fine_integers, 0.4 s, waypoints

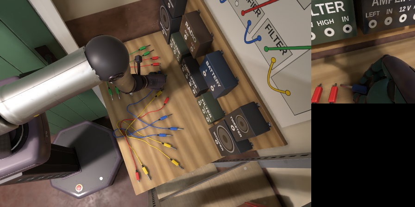R 616 147 17, 35 54 -77, 83 -55 -1, 11, tips 15 28 125, 15 66 126, 6 43 74, -10 41 66, -21 39 59. Base. Camera 404 -233 892, 15 27 -95, 92 -38 4
61578,14727,1709,-23607,-12650,-8554,1129,1514,2820,12458,1520,6573,12563,637,4324,7419,-977,4069,6569,-2090,3873,5919,0,0,0

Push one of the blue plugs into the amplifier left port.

61543,14740,1231,-23616,-12653,-8559,985,1502,3060,12461,1518,6251,12560,628,4410,7387,-982,4083,6526,-2144,3868,5895,-17,42,9
